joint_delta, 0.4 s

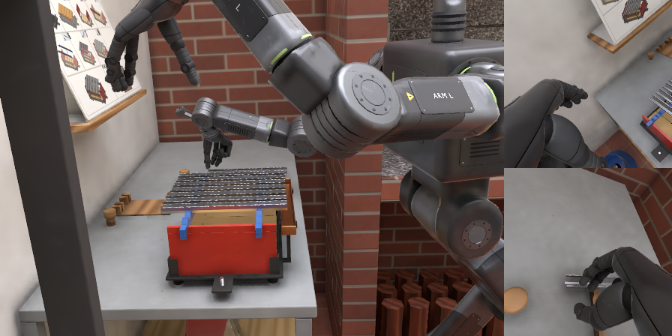R joints 38 36 0 68 -8 -108 105, 461 -606 886, 20 -8 -98, -59 -80 -5, 24, tips 15 27 125, 24 66 125, 6 66 125, -10 40 66, -21 39 59. L joints 94 25 -39 69 72 -102 16, 561 156 1268, -11 -16 -98, -90 43 3, 96, tips 15 12 123, 21 -106 124, 4 -106 125, -13 -107 122, -28 -104 102. Torso joints 325. Base. Camera 517 924 1364, -12 -94 -31, -99 14 -5

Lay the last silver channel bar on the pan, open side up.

R377548564656562489424499t501500500i500499500m500500500r500500500l500500500 L500500500502500499501500 B500500500
